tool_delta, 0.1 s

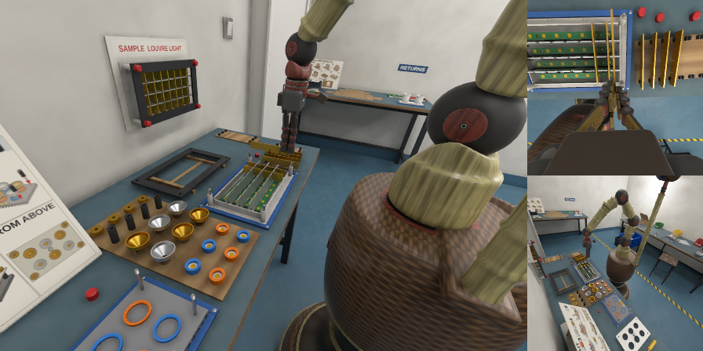R 100 293 698, 0 100 1, 34 -1 94, 2. Base. Camera 412, 4 50 86, 100 -7 0

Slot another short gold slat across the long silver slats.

R504450504501500502498 B500500500
